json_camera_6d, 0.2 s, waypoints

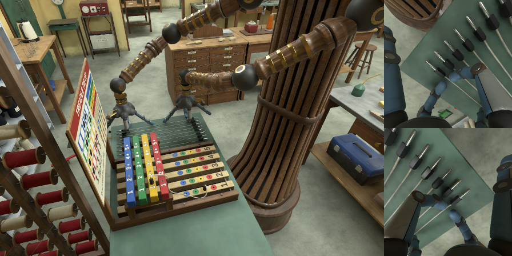R -380 8 1332, 3 82 58, -26 -55 79, 14, tips 0 -17 163, 143 0 160, 0 17 163, -143 0 160. L -29 -54 1405, 3 81 58, 26 56 -79, 14, tips 0 17 163, 146 0 157, 0 -17 163, -144 0 159. Base. Camera 853, -1 -77 -63
{"right": {"position": [-0.380, 0.008, 1.332], "rotation": [-0.964, 0.173, -0.200, -0.263, -0.551, 0.792], "gripper": 0.014, "thumb": [0.000, -0.017, 0.163], "index": [0.143, 0.000, 0.160], "middle": [0.000, 0.017, 0.163], "ring": [-0.143, 0.000, 0.160]}, "left": {"position": [-0.029, -0.054, 1.405], "rotation": [0.966, -0.172, 0.196, 0.259, 0.556, -0.790], "gripper": 0.014, "thumb": [0.000, 0.017, 0.163], "index": [0.146, 0.000, 0.157], "middle": [0.000, -0.017, 0.163], "ring": [-0.144, 0.000, 0.159]}, "base": [0.000, 0.000, 0.000]}

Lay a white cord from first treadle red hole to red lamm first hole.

{"right": {"position": [-0.380, 0.013, 1.335], "rotation": [-0.964, 0.171, -0.202, -0.264, -0.552, 0.791], "gripper": 0.015, "thumb": [0.000, -0.017, 0.163], "index": [0.146, 0.000, 0.157], "middle": [0.000, 0.018, 0.163], "ring": [-0.146, 0.000, 0.157]}, "left": {"position": [-0.027, -0.049, 1.410], "rotation": [0.966, -0.166, 0.198, 0.258, 0.552, -0.793], "gripper": 0.014, "thumb": [0.000, 0.017, 0.163], "index": [0.145, 0.000, 0.158], "middle": [0.000, -0.018, 0.163], "ring": [-0.146, 0.000, 0.157]}, "base": [0.000, 0.000, 0.000]}
